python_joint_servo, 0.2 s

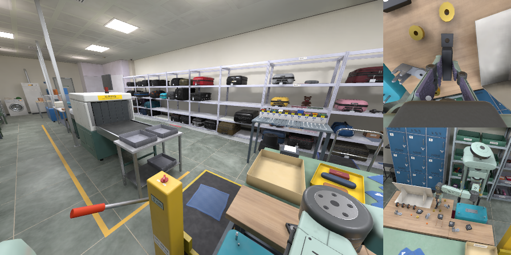R joints 2 106 86 101 -106 -91 -85, 519 -406 45, 0 0 -100, -32 -95 0, 21. Torso joints 618. Base. Head 37 17. Camera 231 56 534, 76 58 -29, 61 -80 0
arm.servo_j([0.039, 1.843, 1.501, 1.757, -1.852, -1.588, -1.480])
arm.gripper.move(0.021)
torso.move(0.618)
base.move(0.000, 0.000, 0.000)
head.move(0.650, 0.293)

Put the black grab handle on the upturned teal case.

arm.servo_j([-0.024, 1.884, 1.439, 1.784, -1.906, -1.629, -1.410])
arm.gripper.move(0.009)
